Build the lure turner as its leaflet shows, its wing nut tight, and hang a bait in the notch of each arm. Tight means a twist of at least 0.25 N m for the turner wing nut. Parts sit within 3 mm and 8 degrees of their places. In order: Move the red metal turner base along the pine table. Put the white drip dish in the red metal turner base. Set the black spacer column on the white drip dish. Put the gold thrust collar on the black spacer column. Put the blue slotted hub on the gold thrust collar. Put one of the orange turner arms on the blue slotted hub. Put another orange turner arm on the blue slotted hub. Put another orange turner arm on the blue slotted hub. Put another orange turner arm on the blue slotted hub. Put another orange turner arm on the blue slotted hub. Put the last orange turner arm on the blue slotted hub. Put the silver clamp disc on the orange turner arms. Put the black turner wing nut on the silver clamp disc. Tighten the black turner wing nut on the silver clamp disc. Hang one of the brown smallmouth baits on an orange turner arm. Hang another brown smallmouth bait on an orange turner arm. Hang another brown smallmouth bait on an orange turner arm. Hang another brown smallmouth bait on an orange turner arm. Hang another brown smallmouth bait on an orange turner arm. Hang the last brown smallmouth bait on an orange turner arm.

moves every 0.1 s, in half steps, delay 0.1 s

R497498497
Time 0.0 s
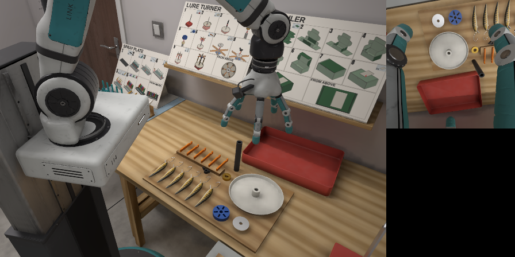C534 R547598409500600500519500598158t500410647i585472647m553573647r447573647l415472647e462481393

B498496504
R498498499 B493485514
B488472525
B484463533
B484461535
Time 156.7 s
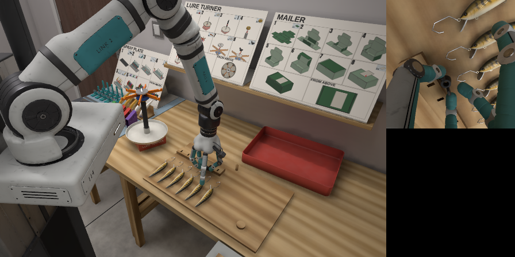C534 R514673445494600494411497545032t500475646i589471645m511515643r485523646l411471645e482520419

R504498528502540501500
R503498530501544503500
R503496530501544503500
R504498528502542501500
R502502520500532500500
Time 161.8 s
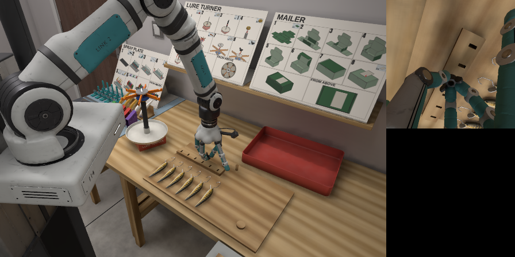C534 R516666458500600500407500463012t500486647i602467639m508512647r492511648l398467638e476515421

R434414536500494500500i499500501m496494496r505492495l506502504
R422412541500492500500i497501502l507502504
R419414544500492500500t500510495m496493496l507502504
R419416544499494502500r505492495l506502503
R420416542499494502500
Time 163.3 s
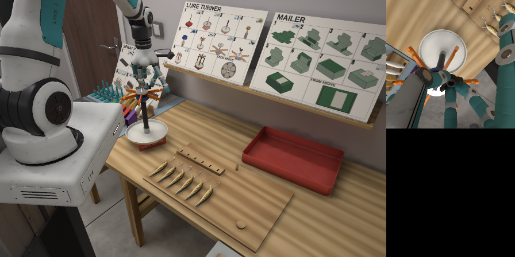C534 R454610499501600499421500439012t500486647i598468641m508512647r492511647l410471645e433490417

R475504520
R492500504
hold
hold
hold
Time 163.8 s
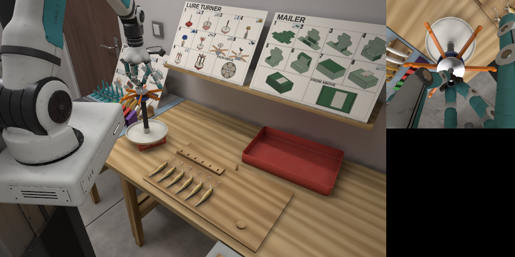C534 R449610503500600500423500436012t500486647i598468641m508512647r492511647l410471645e432491419

hold
R501500498i499500500m497492496
hold
Ri498500501
R501498496t500510494i496501502
hold
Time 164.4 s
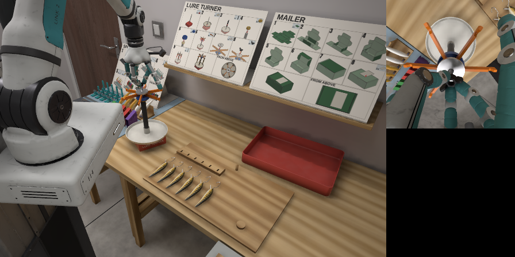C534 R449611503500600500423500436012t500486647i595469642m509512647r493511647l410471645e432491419

R501498498
R501504498503500499500i497501501
R499512497504500499500
R497516497504500501500i497501501
R499516497
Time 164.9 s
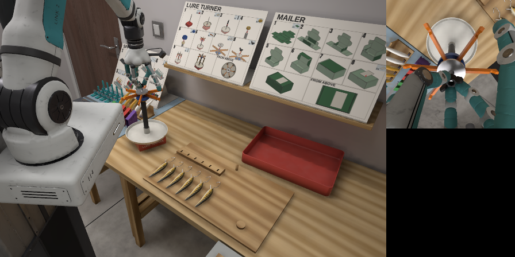C534 R449613503500600502423501436012t500486647i590470645m509512647r493511647l410471645e432491419

R499514497
R501514498
R501512498500506500500
R501504498500518500500
R499500497500540500500
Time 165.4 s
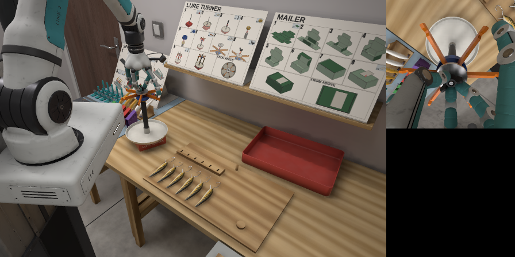C534 R449616503500600502419501441012t500486647i589471645m509511647r493511647l410471645e432492421

R501500498500568500500t500510495r503492496
R501500498500588500500
R501500498500598500500m493495496r501490496
R501500498500602500500
R501500498500604500500
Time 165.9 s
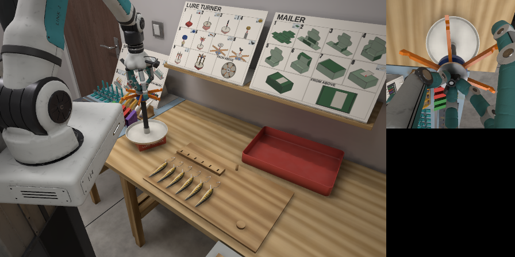C534 R449616503501600502401501516012t500486647i589471645m511510647r494511647l410471645e432492421

R501500498500600500500
R501500498500588500500m492496496
R501502498500566500500
R499500497500534500500
R499500497
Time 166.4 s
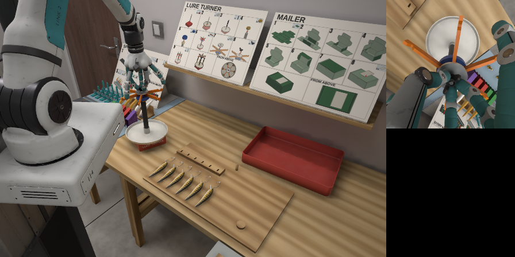C534 R449616503502600501433501575012t500486647i589471645m510510646r493511647l410471645e432493422

Rm492496496
R501500498500500500500
hold
hold
Rt500506497m495498498r501494497
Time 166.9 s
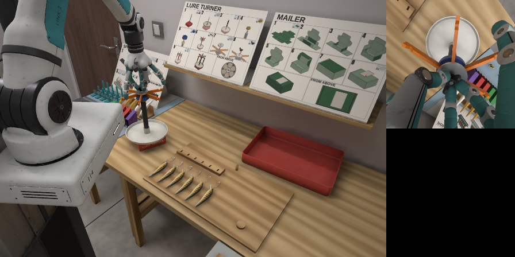C534 R449616503502600500434501575013t500485647i589471645m511511647r493511648l410471645e432493422

Rt500501500m499500500r500499500
R499500497502500501500t500499500m500501500r500501500
Rm500501500r499501500
R499502497500500500500t500499499m500501499
Rm501501500r499501500
R496496501t500496500m503504500r497503500
R492492504t500492499i511497494m504507500r494507499l490497494
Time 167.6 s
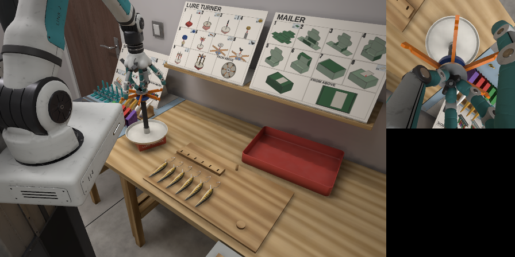C534 R449616503502600501434501575018t500482647i589471645m512513647r491513648l410471645e432493422

R491490508499498502500t500489499i516495491m505509500r493509499l487496492
R490490505499498504500t500489499i516495490m505510500r493509499l487496492
R486494498499496504500t500495500i512496491m503506500l490497493
R480498490499494502500i509497493l492497494
R478498491500492500500l493498495
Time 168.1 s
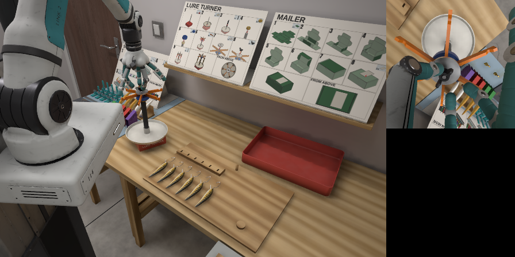C534 R445615504500600500432500573042t500470646i609464632m517523646r483523646l394465634e431493422

R476498497500490500500
R478498504500490500500i502500498l496499497
R479498508500490500500t500502500i501500499
R483498514502492501500
R486500519502492501500t500504499
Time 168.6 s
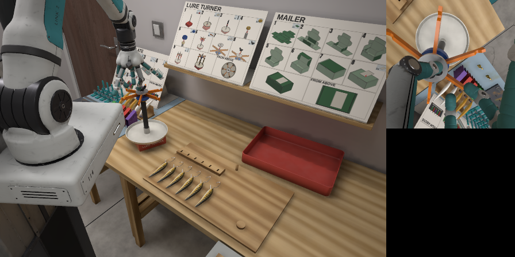C534 R440615506500600500426500567045t500467648i612464629m517523646r483524646l387463629e429493423

R494500521500490500500t500506498
R500500521500490500500t500507498
R510498522502490501500t500506498
R516498515502490501500t500505498
R520498510502490501500t500503499
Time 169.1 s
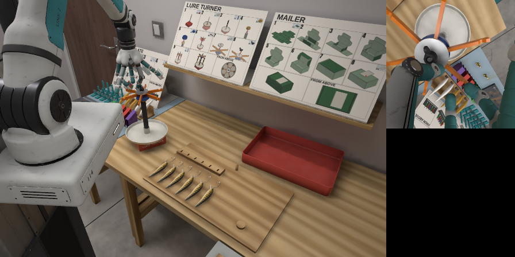C534 R440615511500600500420500560040t500474645i612464629m517523646r483524646l387463629e429496426

R522498503500490500500
R524498497500490500500t500498501
R524500491500490500500t500496502
R520500483500490500500t500494502
R515500478500490500500t500493502
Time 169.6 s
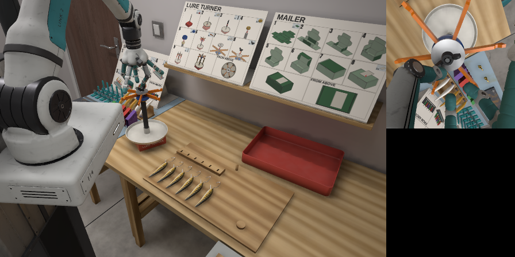C534 R446615510500600500415500553038t500477645i612464629m517523646r483524646l387463629e431496426

R510500474500492500500t500492503
R505500470500492500500t500492503
R499500470500490500500t500492503
R492500472500490500500t500494502
R484500476500492500500
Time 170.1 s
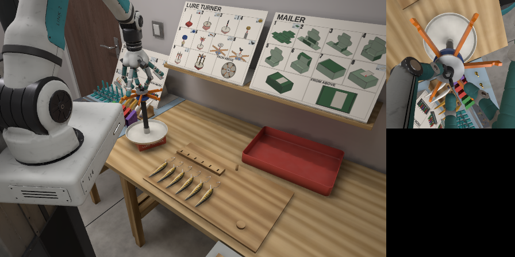C534 R446615504500600500411500545044t500469647i612464629m517523646r483524646l387463629e431493422

R479498479500492500500
R476498484500492500500
R475498492500492500500t500502499
R475500501500490500500t500503499
R477500506499490502500t500505498
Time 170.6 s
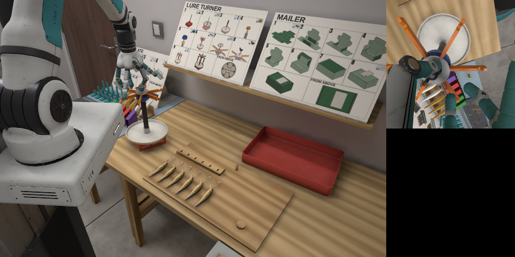C534 R441615502501600500407501537046t500465648i612464629m517523646r483524646l387463629e429491420

R481498513499492502500t500506498
R486498517500492500500t500507498
R492498520500490500500t500508497
R499498523502490501500t500507498
R508498521502490501500t500506498
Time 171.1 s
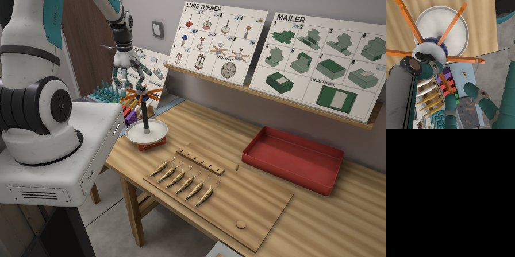C534 R438615506500600499404500529042t500471646i612464629m517523646r483524646l387463629e428493423

R516498517502490501500t500504499
R519498512502490501500
R523498507500490500500t500498501
R523498499500490500500
R525500493500492500500t500495502
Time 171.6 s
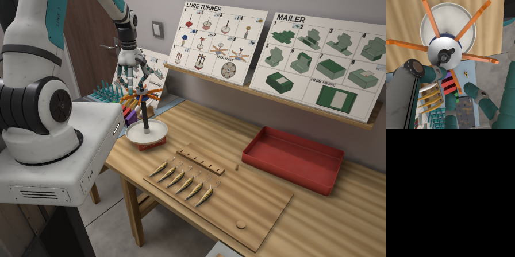C534 R442615509500600500402500521038t500477644i612464629m517523646r483524646l387463629e430495425

R523500486500492500500t500493502
R519500479500490500500t500492503
R514500475502490501500t500491503
R509500471500492500500t500492503
R501498471500492500500t500494502
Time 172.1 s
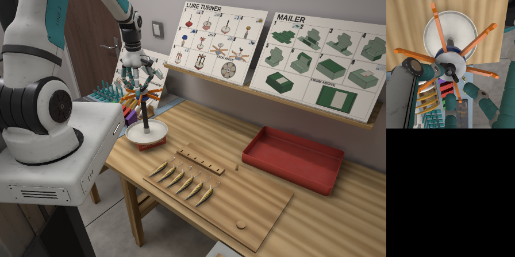C534 R446615504500600500401500512043t500471647i612464629m517523646r483524646l387463629e431493422

R494500471500490500500
R487498473500492500500
R484498478500492500500
R480500483500492500500t500502499
R476500490500490500500t500503499
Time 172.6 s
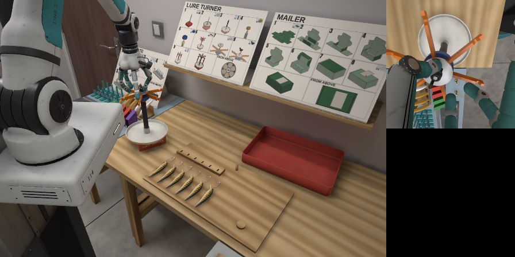C534 R443615499500600501400500504046t500465648i612464629m517523646r483524646l387463629e430490418

R476500497498490499500t500505499
R476498503500492500500t500506498
R480498511500492500500t500507498
R485498516500490500500t500508498
R492498520500490500500t500508498
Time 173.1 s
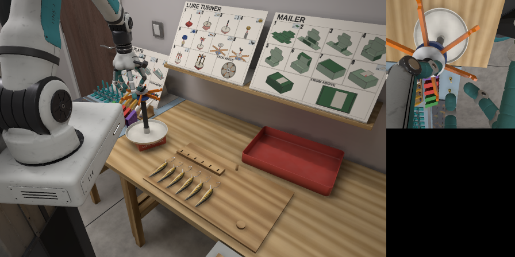C534 R438615500501600500400501495044t500469647i612464629m517523646r483524646l387463629e428491420

R497498522502490501500
R504498520502490501500
R511498518502490501500
R519498514500490500500
R523500507500490500500t500497501
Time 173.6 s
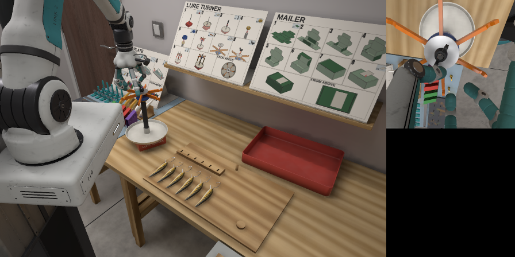C534 R439615506501600500401501486038t500477645i612464629m517523646r483524646l387463629e429493423

R525500501500490500500t500495501
R525500493500490500500t500493502
R523500486500492500500t500492502
R520500481500492500500t500492503
R516500476499490502500t500492503
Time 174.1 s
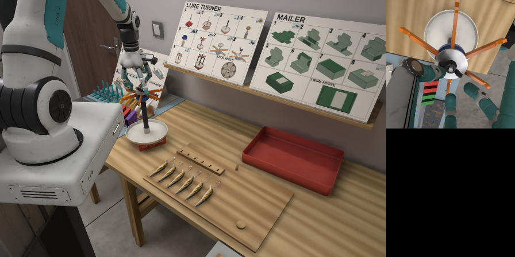C534 R445615504501600500402501478041t500473645i612464629m517523646r483524646l387463629e431493422

R511500472499490502500t500493502
R505500470500492500500t500495502
R499498470500492500500
R489498474500492500500
R484498478500492500500t500502500
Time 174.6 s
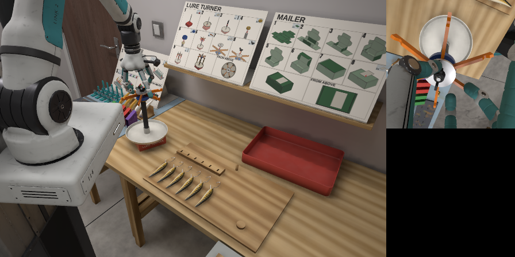C534 R445616498500600500405500469046t500465648i612464629m517523646r483524646l387463629e431490418

R481500481500492500500t500504499
R481500488500492500500t500506498
Rt500507498
R493498496500498500500t500507497
Rt500508497
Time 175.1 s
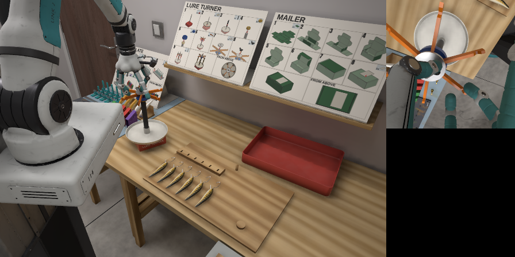C534 R442616496500600500407500464045t500467648i612464629m517523646r483524646l387463629e429489416

hold
Rt500507498
hold
hold
hold
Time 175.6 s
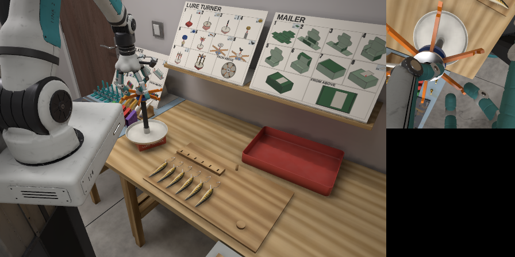C534 R442616495500600500407500464042t500472646i612464629m517523646r483524646l387463629e429489416

R489498503500496500500
R481498507500492500500
R480498511500490500500
R485498514502490501500
R490498518502490501500
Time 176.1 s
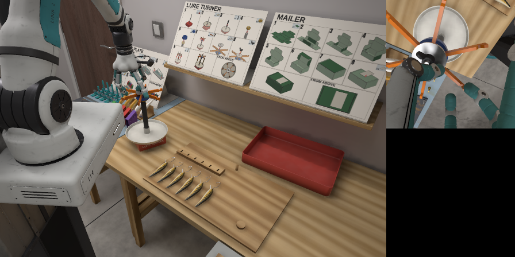C534 R439616497500600500409500458041t500474646i612464629m517523646r483524646l387463629e428490418

R495498522500490500500
R504498522500492500500t500499500
R511498520500490500500t500497501
R516498515502490501500t500495502
R520500510502490501500t500494502
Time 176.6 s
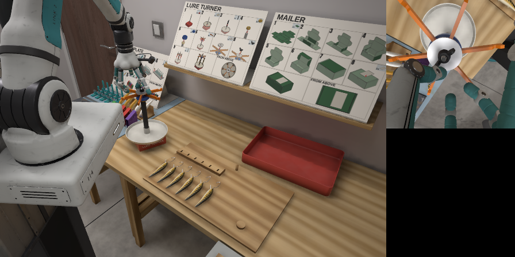C534 R440616502500600500413500450038t500477644i612464629m517523646r483524646l387463629e429492421

R524500503500490500500t500492503
R526498498500492500500t500492503
R526498491500492500500t500492503
R525498487500492500500t500493502
R520492496500494500500t500494502
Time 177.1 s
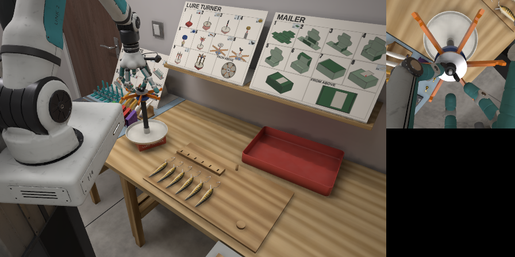C534 R446616502500600500418500443043t500470647i612464629m517523646r483524646l387463629e431492421

R515486507
R506490508t500499500
R501496503t500504499
hold
hold
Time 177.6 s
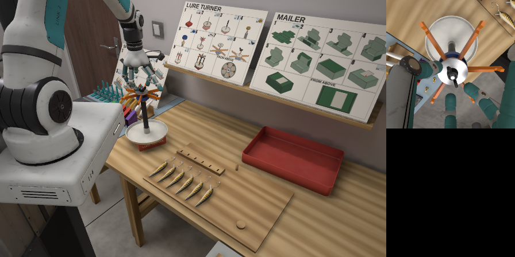C534 R448614504500600500418500442043t500469647i612464629m517523646r483524646l387463629e432492421

R501492498500498500500t500503499m499499500r500499500
R501488498500496500500t500506499m497497500r503497500
R499486497502490501500t500509499m495494500r505494500
R499490496500488500500t500510500m494492500r506492500
R499494496500488500500r505493500
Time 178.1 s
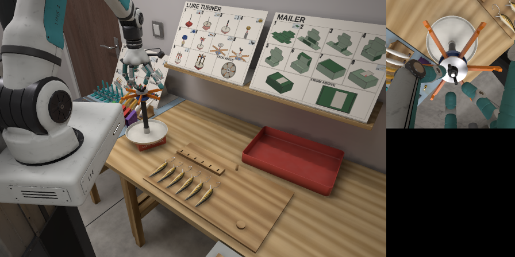C534 R448612503500600500422500437029t500479646i612464629m513518647r487519647l387463629e432492420

R499498497500490500500t500507497i498500501m496494497r504495497l501500501
R501500498t500501500i500499500m499499500r500499500l500500499
Rt500502501i501500499m498498501r501498501
R501502498t500503499i500501500m498498499r501498499l500500499
R499502497t500516491i497501503m491488492r509488492l501500501
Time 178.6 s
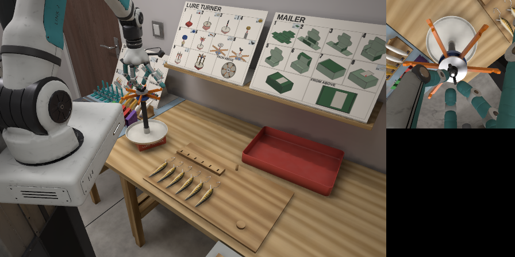C534 R448612504500600500425500434017t500485646i611464631m510513646r490514646l391465633e432492420

R499502497t500500501i502499498m499499500r501499500l496499497
Rt500502499i503499497m499498499r501498499l497499497
Rt500507496i499500500m494493496r506494496l500500499
Rt500495502i502499498m502503502r499502502l497499497
Rt500496503i503499498m501503502r499503502l498499498
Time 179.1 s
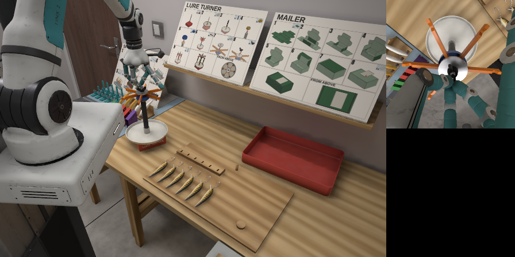C534 R447613504500600500425500434001t500493642i608465634m507507643r493507643l393465634e432492421

R501504498t500494503i503499498m502505502r498505502l498499498
R501510498t500496501i503499497m502504501r498504501l496499496
R501512498t500494502m503504502r498503502l496499496
R501516498500504500500m503505503l497499498
R501516498500522500500i503499497m504507504
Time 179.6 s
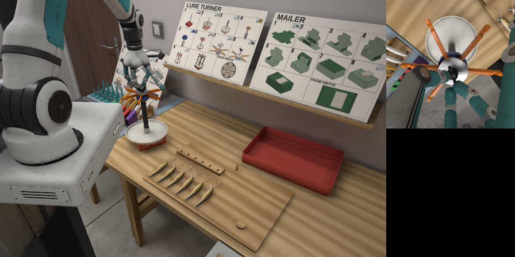C534 R448614504500600500424500435014t500483646i611464631m507508642r490514647l392465633e432493422

R500514500500548500500m505509505l496499496
R502512501500576500500m505512507
R502512501500596500500m505514508
R504512501500606500500m505515509
R504512499500610500500m505517509
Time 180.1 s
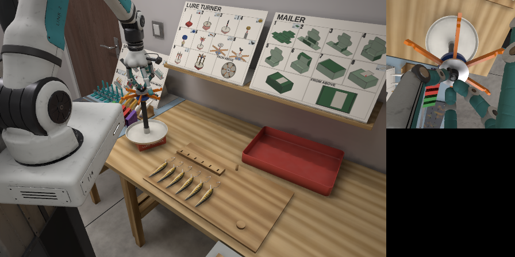C534 R449615504500600500400500500015t500482647i612463630m509507642r490514647l388464630e432493423

R504512499500610500500m506519510
R505514497501608498500m506520510
R503514497501608498500m506522510
R504514495500608500500m507524510
R504514495500600500500m507525510
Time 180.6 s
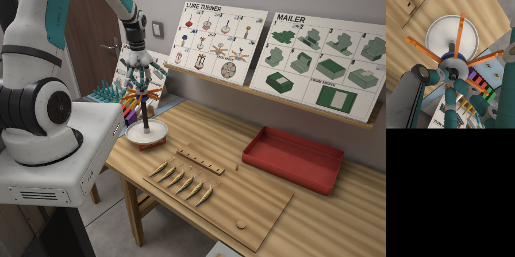C534 R450614504500600500446500584016t500482647i612463630m510506643r490514647l388464629e433493422

R504514495500590500500t500500499m507527510
R501514496501576498500m508528510
R499514496499564497500m505531511
R499514496498554499500m505533511
R499514497500548500500m504535510
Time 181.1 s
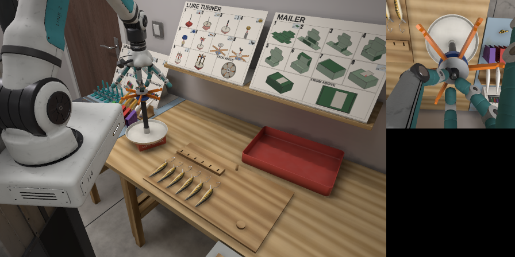C534 R451614503500600500508500600016t500483646i612463630m513506644r490514647l388464629e433493422

R499516497500542500500t500500501m504536510
R498516499500538500500m504537510
R500516500498536499500t500499501m503539509
R500518500498534499500t500498501m503540509
R500518500498534499500m502541509
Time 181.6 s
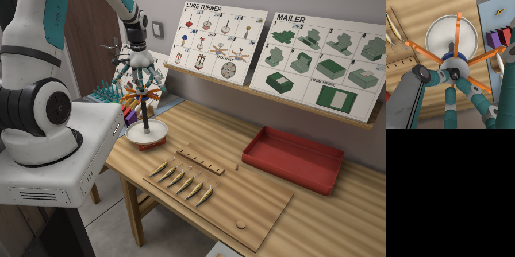C534 R451614502500600501540500592016t500484646i612463630m513507645r490514647l388464629e433492421

R500516500498536499500m502542509
R499516502498538499500t500497502m501543509
R499516502498536499500m501545509
R500518500498536499500t500496502m500546508
R502518501500536500500m503545508
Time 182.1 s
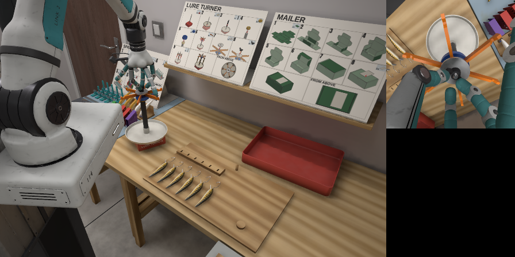C534 R450614501500600501566500575016t500484646i612463630m513509645r490514647l388464629e433492421

R504518501498538499500t500495502m502546508
R504518501498538499500
R504518501498536499500t500495502m505545507
R498508499500534500500m497488497
R494502498500522500500t500496501m495468494
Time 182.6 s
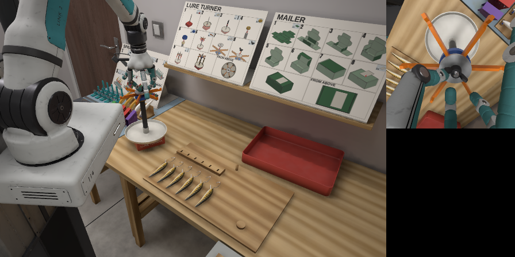C534 R452616502500600500586500552041t500482647i612463630m512550653r490514647l388464629e433492421

Rt500496501m496468494
Rm499481495
Rm501490498
R496500499500500500500
R494500500500490500500
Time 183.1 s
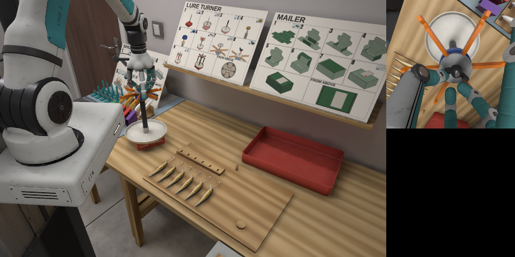C534 R451616501500600500587500549019t500483646i612463630m510515647r490514647l388464629e433493421

R493500502500480500500
R493498502502476501500
R493498502502476501500t500495503
R493498502500476500500
R491498503500476500500
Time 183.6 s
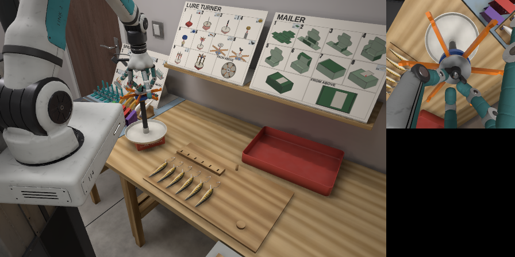C534 R451616502500600500575500566019t500482647i612463630m509514647r490514647l388464629e433493421

R491500503500474500500t500495502
R491500501500474500500m503500500
R491498501500474500500t500496501
R491498501500474500500
R493498502502474501500t500498500
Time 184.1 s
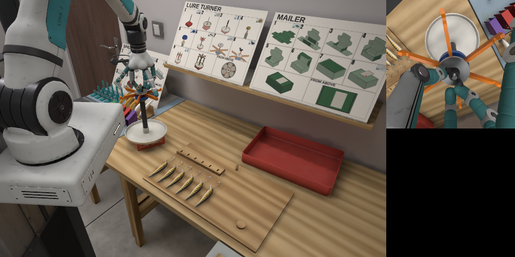C534 R451616503500600499557500582021t500479648i612463630m504516645r490514647l388464629e433493422

R493498502502474501500m510498502
R493496502500474500500t500502500m512498502
R491496503500474500500t500504499m513497502
R491498503500474500500m514498502
R491498501500474500500m512499503
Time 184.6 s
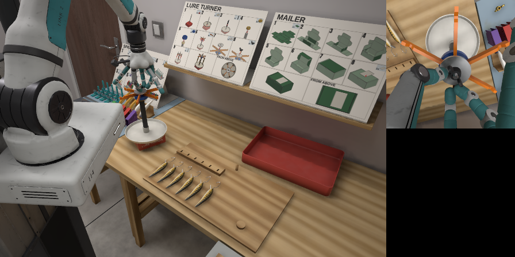C534 R450616504500600500536500593019t500481647i612463630m505515645r489514647l388464629e433493422

R491496501500472500500m513500503
R493492502500474500500m514500503
R494484500500484500500m515500504
R494480498m516500504
R493486496m512497501
